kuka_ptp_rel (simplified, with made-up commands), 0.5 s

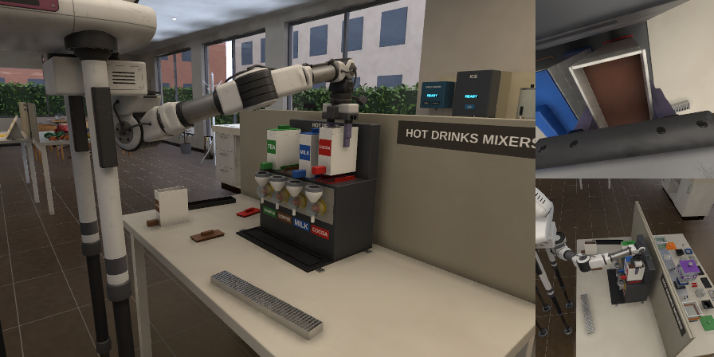R joints 59 107 -86 70 105 -100 13, 796 -231 1113, -1 0 -100, 1 -100 0, 56. Torso joints 680. Base. Camera -71 -1014 1246, 59 78 -21, 80 -60 0

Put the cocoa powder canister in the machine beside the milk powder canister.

PTP_REL {A1 0.78, A2 -2.00, A3 -0.64, A4 2.74, A5 -1.84, A6 1.95, A7 1.45}
GRIP(52.1)
